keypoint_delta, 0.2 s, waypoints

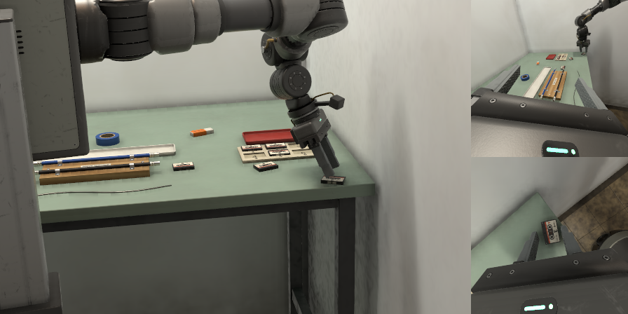R 187 597 1628, 41 90 -13, -31 1 -95, 45. L -602 404 1637, 90 7 42, 37 34 -86, 110. Camera 631, -1 33 94, 100 4 0

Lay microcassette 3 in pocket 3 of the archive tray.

R506512498500500500500501499 L500500500
